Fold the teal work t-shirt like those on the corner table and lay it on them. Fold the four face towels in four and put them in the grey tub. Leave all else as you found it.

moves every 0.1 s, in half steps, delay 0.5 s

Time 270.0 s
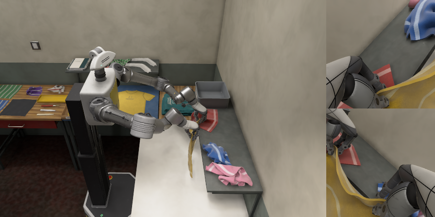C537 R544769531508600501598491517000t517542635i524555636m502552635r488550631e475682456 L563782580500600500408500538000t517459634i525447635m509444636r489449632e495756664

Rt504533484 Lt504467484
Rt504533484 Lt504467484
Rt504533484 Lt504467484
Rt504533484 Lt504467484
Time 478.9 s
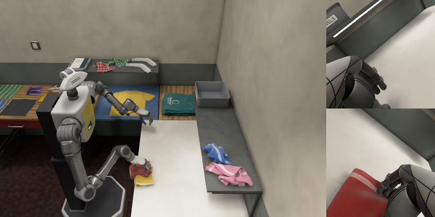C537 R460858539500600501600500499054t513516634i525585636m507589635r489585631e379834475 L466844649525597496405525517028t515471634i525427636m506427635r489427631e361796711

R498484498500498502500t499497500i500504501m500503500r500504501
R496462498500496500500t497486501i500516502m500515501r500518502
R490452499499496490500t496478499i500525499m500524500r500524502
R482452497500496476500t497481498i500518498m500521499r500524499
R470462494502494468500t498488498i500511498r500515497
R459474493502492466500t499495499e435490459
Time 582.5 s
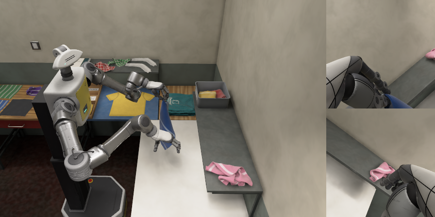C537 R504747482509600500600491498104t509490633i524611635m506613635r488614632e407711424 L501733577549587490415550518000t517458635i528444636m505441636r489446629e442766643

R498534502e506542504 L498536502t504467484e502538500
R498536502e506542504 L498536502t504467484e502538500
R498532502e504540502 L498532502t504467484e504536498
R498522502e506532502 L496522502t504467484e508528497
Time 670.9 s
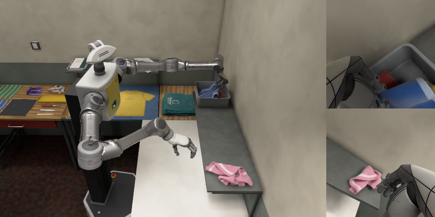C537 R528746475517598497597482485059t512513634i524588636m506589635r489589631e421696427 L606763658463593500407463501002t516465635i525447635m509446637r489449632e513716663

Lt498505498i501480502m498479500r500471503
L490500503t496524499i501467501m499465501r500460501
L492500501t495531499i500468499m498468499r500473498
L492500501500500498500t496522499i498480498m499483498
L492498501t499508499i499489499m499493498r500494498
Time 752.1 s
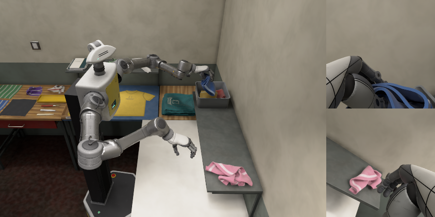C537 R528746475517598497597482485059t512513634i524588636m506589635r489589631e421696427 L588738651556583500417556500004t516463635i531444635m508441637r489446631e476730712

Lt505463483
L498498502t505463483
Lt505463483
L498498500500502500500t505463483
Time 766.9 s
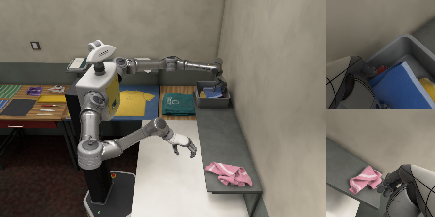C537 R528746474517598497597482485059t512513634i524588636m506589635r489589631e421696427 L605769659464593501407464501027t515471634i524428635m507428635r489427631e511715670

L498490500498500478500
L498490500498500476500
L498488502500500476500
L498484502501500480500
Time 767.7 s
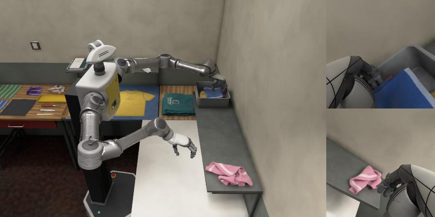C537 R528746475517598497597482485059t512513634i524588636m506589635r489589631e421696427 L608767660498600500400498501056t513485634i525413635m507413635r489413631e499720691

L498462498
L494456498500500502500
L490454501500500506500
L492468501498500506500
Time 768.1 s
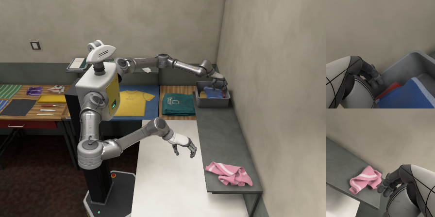C537 R528746475517598497597482485059t512513634i524588636m506589635r489589631e421696427 L609763660510600500400510501056t513485634i525413635m507413635r489413631e496722695

hold
hold
hold
hold
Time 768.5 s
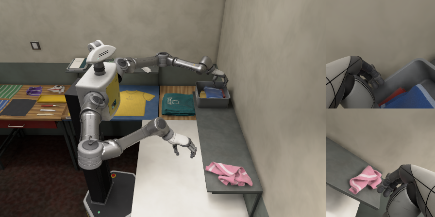C537 R528746475517598497597482485059t512513634i524588636m506589635r489589631e421696427 L609756660510599500401510501056t513485634i525413635m507413635r489413631e496718696

hold
L498498502
hold
L498498500
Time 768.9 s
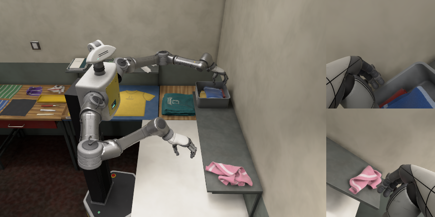C537 R528746475517598497597482485059t512513634i524588636m506589635r489589631e421696427 L608752660507600500400507501056t513485634i525413635m507413635r489413631e497716695

hold
hold
L484482501500500502500r500499500
L472468502500500504500t500503500i500497500m500497500r500497500
L466460504500500506500
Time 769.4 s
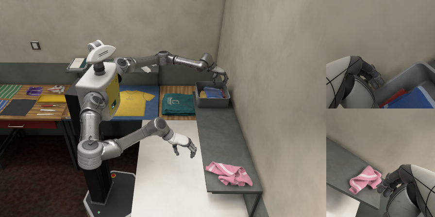C537 R528746475517598497597482485059t512513634i524588636m506589635r489589631e421696427 L608752660507600500400507501056t513485634i525413635m507413635r489413631e497716695

L464462503501500508500
L466462504501500508500
L466466502500500506500
L464474503499500508500
L462482505499500510500e495482508
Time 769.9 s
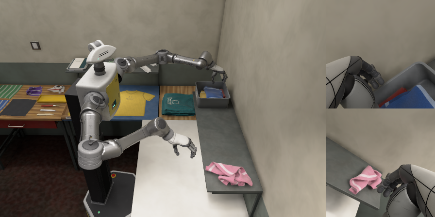C537 R528746475517598497597482485059t512513634i524588636m506589635r489589631e421696427 L605748660505600500400505501059t512487634i525411635m507412635r489411631e496714697

L462484507499500510500e495482508
L462486505499500510500e493482509
L462486503501500510500e494484506
L462486503501500510500
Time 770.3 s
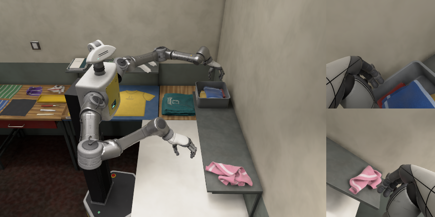C537 R528746475517598497597482485059t512513634i524588636m506589635r489589631e421696427 L598741661501600500400501501061t512488634i525410635m507410635r489410631e494709700

L462486503499502510500
L464488505499500510500
L476492504500500506500
hold
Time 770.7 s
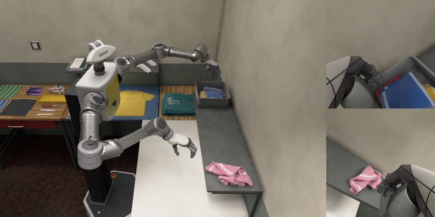C537 R528746475517598497597482485059t512513634i525588636m506589635r489589631e421696427 L590738662494600500400494500061t512488634i525410635m507410635r489410631e490705704

hold
hold
hold
R506502496500498500500t501503500i500498500m500498500r500498500 L484498471500504494500
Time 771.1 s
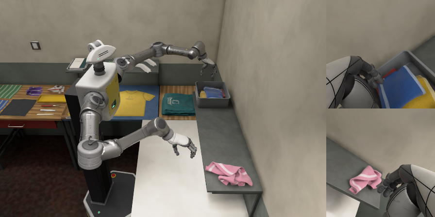C537 R528746475517598497597482485059t512513634i524588636m506589635r489589631e421696427 L582736663487599500401487500061t512488634i525410635m507410635r489410631e488703707

R514504493500494498500t501507500i500495500m500495500r500495500 L474498444499506490500
R517504491500492498500t501506500r500495500 L469500432499508488500
R517504489500494498500t501504500i500495500m500495500r500495500 L471500432499508488500
R517506491500494498500t500502500i500498500m500499500r500496500 L471502432497508488500
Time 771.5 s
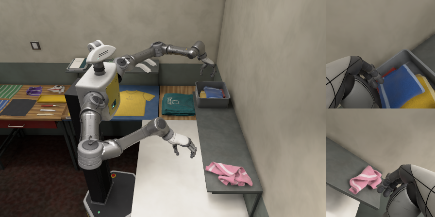C537 R528746475517598497597482485059t512513634i524588636m506589635r489589631e421696427 L582736663487599500401487501061t512488634i525410635m507410635r489410631e487702707

R517506491500494498500t501510499i500494499m500497500 L471500434497508488500
R517504491502494498500t500501500i500499500m500498500r500499500 L471500434497508488500
R518504493502494498500t500505500i500496500m500497500 L471500434497508488500
R517506491500494498500t499496500i500502500m500499500 L471502434499508488500
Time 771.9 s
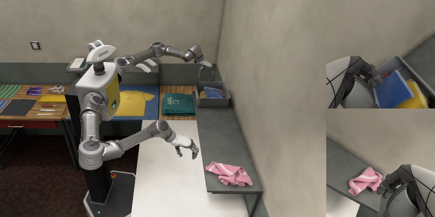C537 R531747473518598497598482489048t513519634i524583636m506584635r489584631e422697427 L577736651494600500400494505061t512488634i525410635m507410635r489410631e487704708

R517506491500494498500 L471502434499508488500e517516483
R517504491500494496500t499496500m500501500 L471500434497508488500e519512481
R520504493500492496500 L471500432497508488500
R522506492500492498500 L473508432497506490500
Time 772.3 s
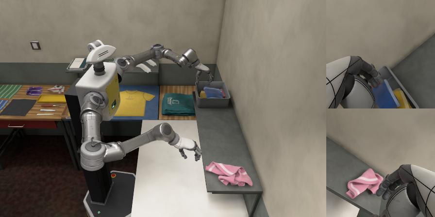C537 R536749471519598499598481493040t514524634i524580635m506581635r489581631e423698427 L572736637504600499401504511061t512488634i525410635m507410635r489410631e487707707

R523508490500492498500 L479516431497506490500
R523510488500492498500 L483520431497506490500
R523510490500490498500 L481520429497508490500
R523508490500490498500 L479518429497506490500
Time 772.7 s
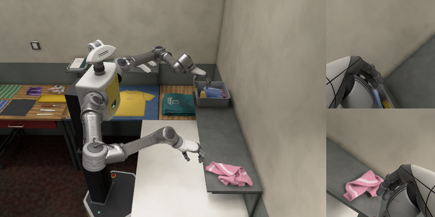C537 R540751469521598500598479498043t514521634i524581635m506580635r489581631e425700428 L566736622513599498402513517061t512488634i525410635m507410635r489410631e490710704

R523508488500492498500 L481518429497506490500
R523508488500492498500 L481518429497506488500
R523508490500490496500 L481518429497506488500e524530450
R524508492500490496500 L481518429497508490500
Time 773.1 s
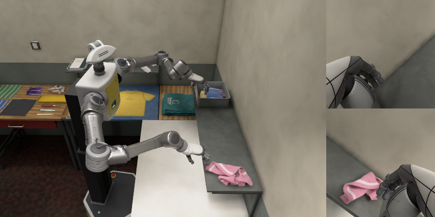C537 R546753466521598501598479505044t514521634i524581635m506581635r489581631e428701428 L563740607520598495404521521061t512488634i525410635m507410635r489410631e495717697

R523510490500492498500 L481518429497508490500
R523510490500492498500 L481520431497506490500
R524508492500492498500 L481520433497506490500
R522506492500492498500e527498510 L486520443495506490500
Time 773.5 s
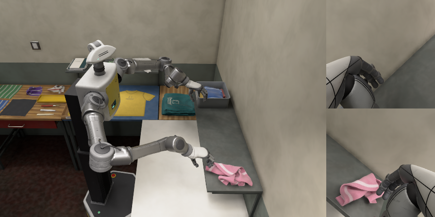C537 R552755464522597503597478512044t514521634i524581635m506581635r489581631e431703429 L559744591528596492407529525061t512488634i525410635m507410635r489410631e501725687

R518506497500492498500e525496510 L491520453495504492500
R516504499500492498500 L495520458498504494500
R516504499500494498500 L495520458498504494500e507516463
R516504497500494498500 L495518458498502494500
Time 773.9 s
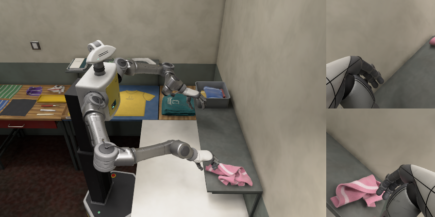C537 R557758461523597505595476518044t514521634i524581635m506581635r489581631e435704431 L555748575534593490411536529061t512488634i525410635m507410635r489410631e505731675

R516504497500492498500 L495520458498502494500
R516504495500492498500 L495520458498504494500
R516504497500492498500 L495520458496504494500
R516504499500492498500 L495520458496504494500
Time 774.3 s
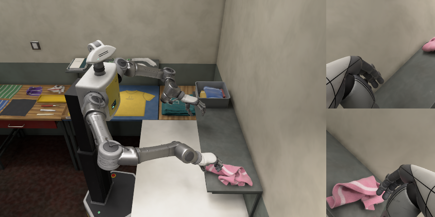C537 R562760460524597507594475524044t514521634i524581635m506581635r489581631e440703432 L554753564539591486414541531061t512488634i525410635m507410635r489410631e507738666

R516504499500494498500 L495520458497504492500e501514464
R516504497500494498500 L495518458497504492500
R516504497500494498500 L495518460498502494500
R508500499500496500500 L496512476
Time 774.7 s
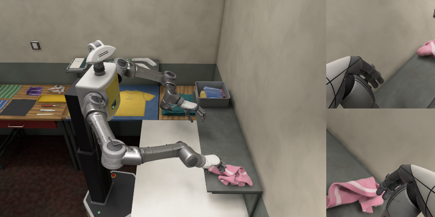C537 R566762458525597508592474529044t514521634i524581635m506581635r489581631e443703434 L554757553542589484417545532061t512488634i525410635m507410635r489410631e508741658

R500498504500498500500
hold
hold
hold
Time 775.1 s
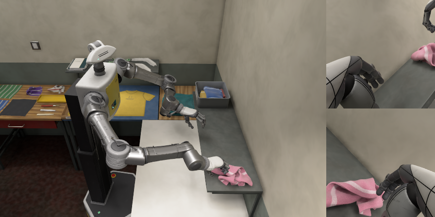C537 R570763457526596510590472534044t514521634i524581635m506581635r489581631e448705436 L553762544546587482420550533061t512488634i525410635m507410635r489410631e507745651

hold
R500498502
R500498502e513498507 L500498502
hold
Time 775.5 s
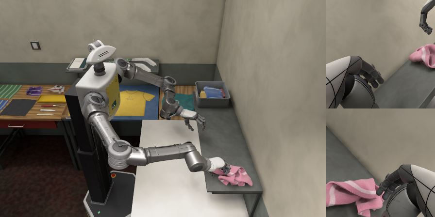C537 R571763457526596511589472536044t514521634i524581635m506581635r489581631e449707437 L553763542547586481420550533061t512488634i525410635m507410635r489410631e507747648

hold
R496498504
hold
R503500508500498500500
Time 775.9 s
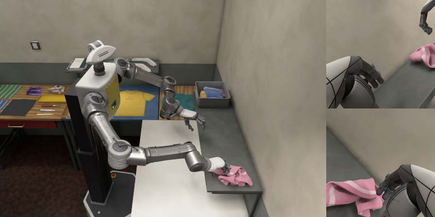C537 R571763457526596511589472536044t514521634i524581635m506581635r489581631e449707437 L553763541546587481420550533061t512488634i525410635m507410635r489410631e507747648

R515500515500496500500
R524502520500494500500 L498498504
R528502524500492500500
R526504524500492500500
R524502522500492500500
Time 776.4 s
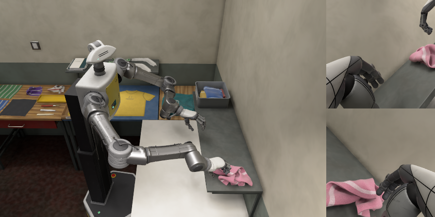C537 R571763457526596511589472536044t514521634i524581635m506581635r489581631e450706437 L553763542547586481420550533061t512488634i525410635m507410635r489410631e507747648

R524502520498492500500
R524500522498492498500
R522504521500494498500
R515508515500496500500
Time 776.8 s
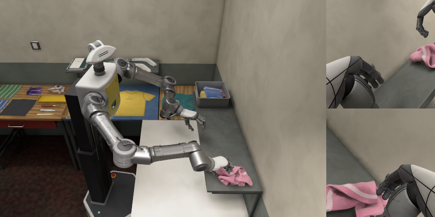C537 R576765460525596512588473539044t514521634i524581635m506581635r489581631e455709441 L553763542547586481420550533061t512488634i525410635m507410635r489410631e507747648

R509512511500496500500
R509512509
R507514510498496500500
R507514510498496500500
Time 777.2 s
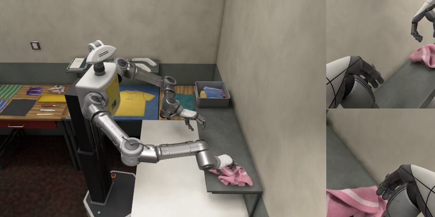C537 R582766464524596513585473545044t514521634i524581635m506581635r489581631e462712446 L553763542547586481420550533061t512488634i525410635m507410635r489410631e507747648

R509512511
R509512509500498500500
R505510510
R500508506500498498500
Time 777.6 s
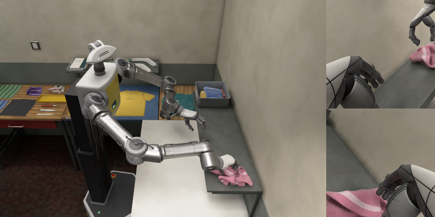C537 R586769466524596515584472547044t514521634i524581635m506581635r489581631e467715450 L553763542547586481420550533061t512488634i525410635m507410635r489410631e507747648

R496506504
R494506502
R496506502
R496506504
